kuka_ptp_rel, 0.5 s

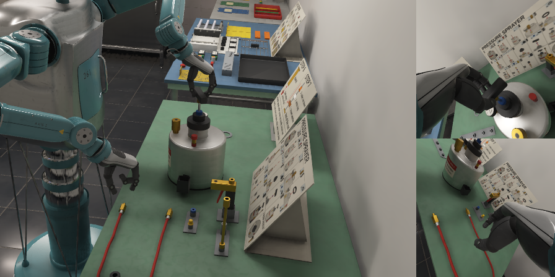R joints 85 100 -111 134 56 -30 17, 328 -342 178, 0 0 -100, 87 50 0, 20, tips 15 22 124, 15 72 126, 6 43 74. L joints 123 11 -116 107 73 -75 112, 489 31 321, 0 0 -100, -97 -24 0, 23, tips 15 -27 125, 24 -65 126, 7 -64 125. Torso joints 323. Base. Camera 604 -1276 868, -5 88 -48, 99 10 6

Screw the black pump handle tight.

R: PTP_REL {A1 0.00, A2 -0.04, A3 0.08, A4 -0.09, A5 0.23, A6 -0.01, A7 -0.16}
R: GRIP(19.8)
L: PTP_REL {A1 -1.27, A2 12.67, A3 -2.16, A4 4.46, A5 -5.49, A6 26.51, A7 -39.28}
L: GRIP(3.9)
L: SET_thumb({thumb_x 3.1, thumb_y -24.5, thumb_z -9.8})
L: SET_index({index_x -1.9, index_y 10.8, index_z -4.7})
L: SET_middle({middle_x -0.9, middle_y 9.6, middle_z -4.7})
